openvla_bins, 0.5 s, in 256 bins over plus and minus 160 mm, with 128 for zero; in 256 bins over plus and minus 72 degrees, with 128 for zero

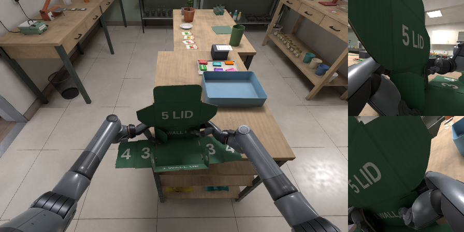R 82 68 744, -96 24 13, -9 -75 66, 3, tips 19 41 121, 25 61 124, 6 59 124, -13 56 120. L -46 87 754, 81 51 29, -50 86 -13, 58, tips 17 -8 122, 27 -83 125, 6 -83 125, -16 -83 121. Base. Head 0 49. Camera 1438, 0 -66 -75

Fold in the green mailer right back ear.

128 128 128 128 128 128 0 128 128 128 127 128 128 128 127 126 128 128 128 126 133 122 128 125 125 142 128 126 128 128 128 128 128 128 128 128 128 128 128 128 128 128 128
